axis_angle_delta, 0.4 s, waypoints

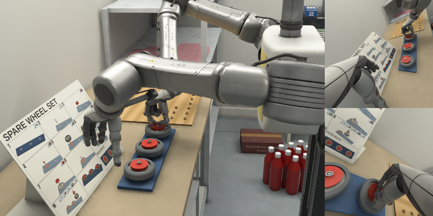R 489 -39 66, -1 -1 -100, 97 -26 0, 4, tips 17 36 122, 19 66 124, 7 47 80, -11 43 71. L 501 444 231, 0 -1 -100, -71 70 -1, 104, tips 9 10 133, 25 -112 135, 6 -113 135, -11 -113 131. Base. Camera 186 1227 708, 20 -89 -41, -98 -20 -4

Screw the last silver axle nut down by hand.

right position: 0.0 -0.1 0.1; rotation: 0.01 -0.01 1.00 50.2; gripper: 0.4; thumb: 0.0 0.0 0.0; index: 0.0 0.0 0.0; middle: 0.0 0.0 0.0; ring: 0.0 0.0 0.0
left position: 0.0 0.0 0.0; rotation: 0.98 -0.16 0.07 0.1
base: 0.0 0.0 0.0
